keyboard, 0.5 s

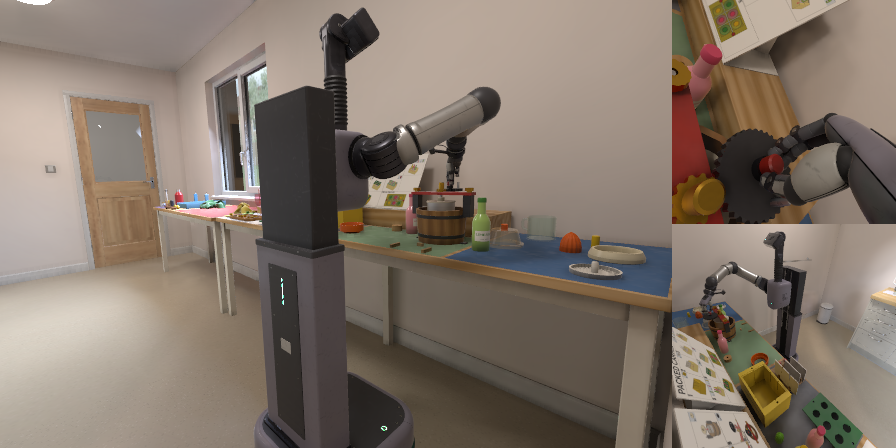R 447 38 1255, -1 100 2, 31 -2 95, 12, tips 12 25 104, 20 51 106, 5 48 104, -9 37 47. Base. Camera 998, -1 15 99, 100 3 0

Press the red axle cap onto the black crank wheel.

> z18 thumb 0 -12 1 index 1 12 1 middle 0 13 1 ring 0 -1 3
